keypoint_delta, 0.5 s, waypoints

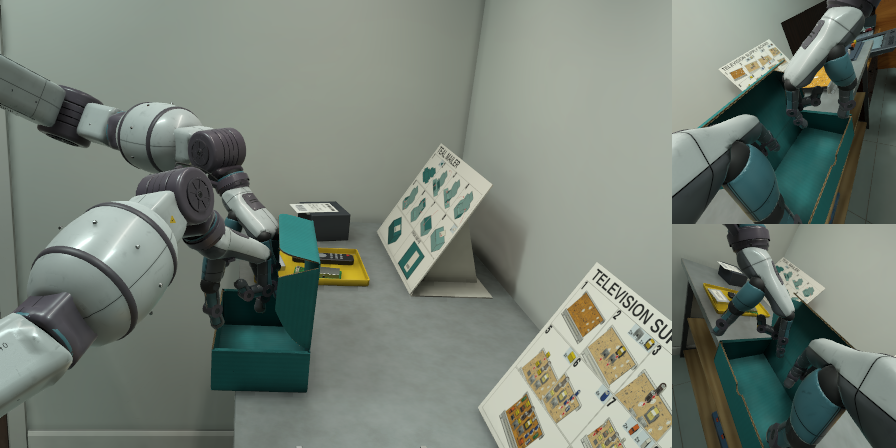R -117 501 1039, 5 100 5, 75 -7 65, 39, tips 22 17 153, 21 99 155, 8 54 93. L -118 508 1177, -3 99 -10, -85 3 53, 84, tips 21 13 152, 22 -128 153, 9 -54 93. Base. Camera 1439, 3 31 95, 100 -8 0

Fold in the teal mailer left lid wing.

R556562529481494478480506493t500500500i500501500m501500500 L484491587468482416498484459t500501500i500498500m500500500 B500500500
